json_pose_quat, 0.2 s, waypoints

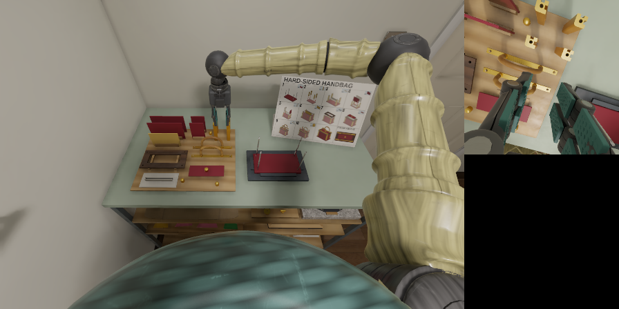R 753 -77 196, -1 0 -100, -14 -99 0, 36. Base. Head -10 51. Camera 126 -14 731, 62 -11 -78, -17 -99 0
{"arm": {"position": [0.753, -0.077, 0.196], "rotation": [0.001, 0.997, -0.072, -0.006], "gripper": 0.036}, "base": [0.000, 0.000, 0.000], "head": [-0.173, 0.889]}

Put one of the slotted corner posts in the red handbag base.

{"arm": {"position": [0.786, -0.101, 0.176], "rotation": [0.001, 0.997, -0.082, -0.001]}}
